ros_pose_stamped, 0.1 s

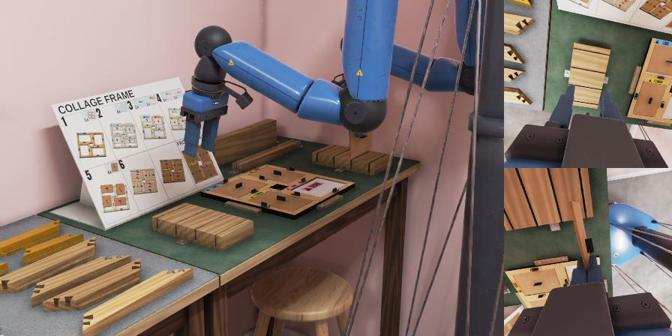R 329 -216 134, -4 -2 -100, -100 -3 4, 7. L 424 298 196, 20 0 -98, -1 -100 0, 44. Base. Camera -549 1426 614, 57 -77 -30, -81 -59 -1
right_pose: {position: {x: 0.3286, y: -0.2161, z: 0.1341}, orientation: {x: 0.719, y: -0.695, z: -0.009, w: 0.020}}
right_gripper: {position: 0.0066}
left_pose: {position: {x: 0.4243, y: 0.2983, z: 0.1957}, orientation: {x: -0.995, y: 0.003, z: -0.102, w: 0.001}}
left_gripper: {position: 0.0437}
base: {forward: 0.0000, left: 0.0000, turn_left: 0.000}

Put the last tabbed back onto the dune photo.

right_pose: {position: {x: 0.3349, y: -0.1509, z: 0.1275}, orientation: {x: 0.738, y: -0.673, z: -0.032, w: 0.039}}
right_gripper: {position: 0.0000}
left_pose: {position: {x: 0.4248, y: 0.2983, z: 0.1955}, orientation: {x: -0.995, y: 0.004, z: -0.102, w: 0.001}}
base: {forward: 0.0000, left: -0.0001, turn_left: 0.000}
